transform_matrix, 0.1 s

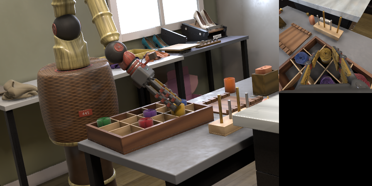R 623 281 102, 33 61 -72, 87 -49 -1, 51. Camera 2051 -202 498, -95 24 -23, 27 95 -14
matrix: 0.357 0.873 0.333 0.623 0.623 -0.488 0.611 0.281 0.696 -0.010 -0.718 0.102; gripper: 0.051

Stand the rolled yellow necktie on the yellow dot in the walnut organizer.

matrix: 0.357 0.872 0.336 0.623 0.622 -0.490 0.610 0.281 0.697 -0.009 -0.717 0.092; gripper: 0.047
